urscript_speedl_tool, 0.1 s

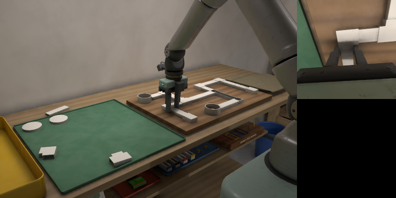R 98 431 1008, 0 100 0, 79 0 62, 34. Camera 477, 0 37 93, 100 -1 0

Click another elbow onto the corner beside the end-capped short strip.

speedl(in_tool([-0.001, -0.001, -0.048, 0.00, 0.00, 0.00]), a=5)
rq_move(141)
